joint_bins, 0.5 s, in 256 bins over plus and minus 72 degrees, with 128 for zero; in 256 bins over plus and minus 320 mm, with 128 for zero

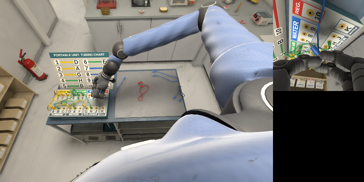R joints 75 41 -104 116 -36 -10 -21, 628 34 167, 7 60 -80, -99 10 -1, 0, tips 0 -5 157, 15 12 159, -15 1 159. Torso joints 919. Base. Head -25 58. Camera 120 -36 899, 47 -22 -85, -43 -90 0

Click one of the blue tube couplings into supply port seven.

111 120 137 104 150 144 145 0 128 127 129 128 129 128 128 129 129 128 128 128 128 128 128
